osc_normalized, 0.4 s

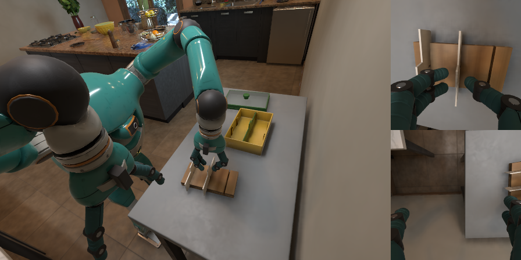R 477 -275 248, 0 0 -100, 0 100 0, 126, tips 0 -75 146, 12 74 147, -12 74 147. L 505 -21 81, -11 -2 -99, 99 10 -11, 21, tips 0 20 145, 12 -18 147, -12 -18 147. Base. Camera 683 -350 552, -40 65 -64, 89 43 -13

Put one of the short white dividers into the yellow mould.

[0.000, 0.000, 0.000, 0.000, 0.000, 0.000, -1.00, 0.000, 0.000, 0.000, 0.000, 0.000, 0.000, 0.000, 0.000, 0.000, 0.006, 0.000, -0.056, 0.000, 0.000, 0.000, 0.88, 0.000, -0.031, 0.006, 0.000, 0.043, 0.000, 0.000, 0.036, 0.000, 0.000, 0.000, 0.000]
